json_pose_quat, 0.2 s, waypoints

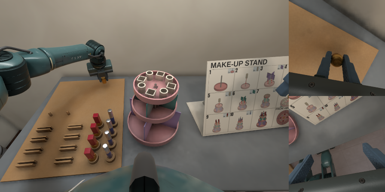R 302 -351 319, -1 -1 -100, -16 -99 1, 110. L 681 225 64, 30 11 -95, 34 -94 0, 24. Base. Camera 111 0 498, 71 0 -70, 0 -100 0
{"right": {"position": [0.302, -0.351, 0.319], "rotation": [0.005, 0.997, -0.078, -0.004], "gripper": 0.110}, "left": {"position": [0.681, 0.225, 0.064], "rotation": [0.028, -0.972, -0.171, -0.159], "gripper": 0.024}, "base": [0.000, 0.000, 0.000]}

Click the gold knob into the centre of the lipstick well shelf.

{"left": {"position": [0.675, 0.220, 0.104], "rotation": [0.028, -0.972, -0.171, -0.158], "gripper": 0.000}}
